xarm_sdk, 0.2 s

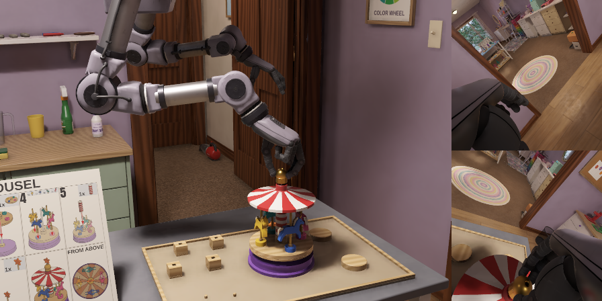R 318 -284 235, 0 0 -100, 98 -20 0, 21, tips 14 27 124, 22 64 125, 5 62 125, -12 42 56, -28 40 52. L 359 351 311, 7 0 -100, -100 -2 -7, 96, tips 15 12 123, 26 -105 124, 5 -106 125, -16 -106 122, -40 -102 103. Base. Camera 140 -1402 612, 4 96 -28, 100 -5 -2
right.set_servo_cartesian([318.0, -284.0, 235.5, -179.9, 0.1, 78.7])
right.set_gripper_position(186)
right.move_thumb(14.0, 27.1, 123.9)
right.move_index(22.0, 63.9, 125.3)
right.move_middle(5.0, 62.4, 125.0)
right.move_ring(-11.7, 42.4, 56.1)
right.move_little(-27.6, 39.7, 51.5)
left.set_servo_cartesian([359.1, 350.7, 310.5, -175.7, -0.3, -89.0])
left.set_gripper_position(850)
left.move_thumb(15.0, 12.0, 123.1)
left.move_index(25.9, -105.4, 124.4)
left.move_middle(5.0, -106.2, 125.3)
left.move_ring(-16.1, -106.3, 121.7)
left.move_little(-39.7, -102.0, 103.2)
base.move(0.0, 0.0, 0.0)

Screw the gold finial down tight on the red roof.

right.set_servo_cartesian([318.2, -283.1, 234.6, -179.9, 0.1, 80.7])
right.set_gripper_position(174)
right.move_thumb(14.0, 26.1, 123.9)
right.move_index(22.0, 64.9, 125.3)
right.move_middle(5.0, 63.4, 125.0)
right.move_ring(-11.7, 41.4, 56.1)
right.move_little(-27.2, 39.0, 51.8)
left.set_servo_cartesian([359.0, 351.1, 310.7, -175.7, -0.3, -89.0])
